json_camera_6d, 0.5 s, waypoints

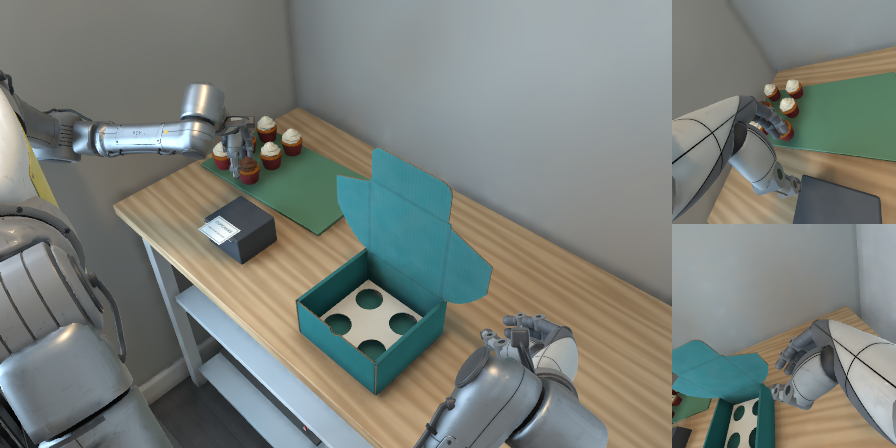R 224 145 800, -41 -10 91, 90 -20 39, 22, tips 15 32 134, 25 69 135, 6 70 135, -11 70 131. L -215 -141 1356, 9 77 63, -8 63 -77, 69, tips 12 -9 134, 26 -94 135, 7 -94 135, -11 -43 72. Base. Camera 966, -3 -74 -67
{"right": {"position": [0.224, 0.145, 0.800], "rotation": [-0.145, -0.974, -0.173, 0.900, -0.203, 0.387], "gripper": 0.022, "thumb": [0.015, 0.032, 0.134], "index": [0.025, 0.069, 0.135], "middle": [0.006, 0.070, 0.135], "ring": [-0.011, 0.070, 0.131]}, "left": {"position": [-0.215, -0.141, 1.356], "rotation": [0.993, -0.019, -0.117, -0.078, 0.632, -0.771], "gripper": 0.069, "thumb": [0.012, -0.009, 0.134], "index": [0.026, -0.094, 0.135], "middle": [0.007, -0.094, 0.135], "ring": [-0.011, -0.043, 0.072]}, "base": [0.000, 0.000, 0.000]}

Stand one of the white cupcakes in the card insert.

{"right": {"position": [0.224, 0.145, 0.801], "rotation": [-0.145, -0.974, -0.173, 0.900, -0.202, 0.387], "gripper": 0.022, "thumb": [0.016, 0.032, 0.134], "index": [0.025, 0.069, 0.135], "middle": [0.006, 0.069, 0.135], "ring": [-0.011, 0.070, 0.131]}, "left": {"position": [-0.300, -0.228, 1.526], "rotation": [0.904, -0.345, 0.253, 0.417, 0.573, -0.706], "gripper": 0.069, "thumb": [0.012, -0.008, 0.134], "index": [0.025, -0.094, 0.135], "middle": [0.007, -0.094, 0.135], "ring": [-0.011, -0.043, 0.072]}, "base": [0.000, 0.000, 0.000]}
